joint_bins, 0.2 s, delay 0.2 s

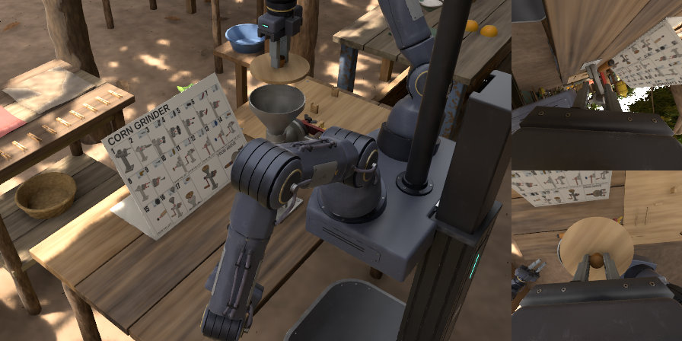R joints -21 39 56 80 143 -97 77, 328 83 1237, 0 -1 -100, 1 -100 1, 25. L joints 95 42 7 99 26 82 -15, 165 429 927, 48 -78 -39, 85 31 42, 28. Torso joints 598. Base. Camera -359 1013 1856, 49 -59 -64, -78 -63 -1

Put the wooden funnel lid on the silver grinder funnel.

128 132 126 135 127 137 132 0 128 128 128 128 128 128 128 65 128 128 128 128
